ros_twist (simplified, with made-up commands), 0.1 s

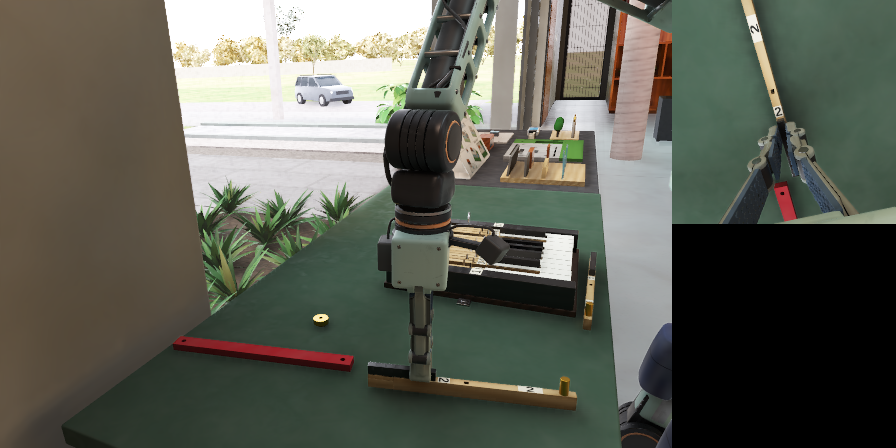R 396 342 31, 0 1 -100, -20 98 1, 9. Base. Camera 243 867 405, 42 -85 -32, -90 -43 -5

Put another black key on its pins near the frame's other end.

twist: {linear: {x: -0.001, y: -0.016, z: 0.032}, angular: {x: -0.01, y: 0.00, z: -0.18}}
gripper: {position: 0.000}
cmd_vel: {linear: {x: 0.000, y: 0.000}, angular: {z: 0.00}}
